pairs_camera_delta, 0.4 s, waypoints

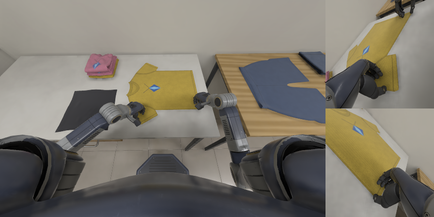R 223 -21 701, 0 50 87, -27 -84 48, 29, tips 15 25 124, 21 69 125, 4 69 125, -12 69 122, -27 72 109. L -140 43 665, 0 50 87, -49 76 -43, 29, tips 15 -24 125, 21 -68 125, 4 -68 125, -12 -70 122, -28 -72 109. Base. Head 0 60. Camera 1414, 0 -50 -87

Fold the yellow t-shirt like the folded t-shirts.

R: position x=+0 y=+1 z=+4 grip=+1 thumb thumb_x=+0 thumb_y=+0 thumb_z=+0 index index_x=+0 index_y=+0 index_z=+0 middle middle_x=+0 middle_y=+0 middle_z=+1 ring ring_x=+0 ring_y=+0 ring_z=+0 little little_x=+0 little_y=+0 little_z=+0 | L: position x=+0 y=+2 z=+3 rotation rx=-0.2 ry=-0.1 rz=+0.1 grip=+1 thumb thumb_x=+0 thumb_y=-1 thumb_z=-1 index index_x=+0 index_y=+0 index_z=+0 middle middle_x=+0 middle_y=-1 middle_z=+0 ring ring_x=+0 ring_y=-1 ring_z=+0 little little_x=+0 little_y=+0 little_z=+0 | base forward=+0 left=+0 turn_left=+0.0 | head pan=+0.1 tilt=-0.1
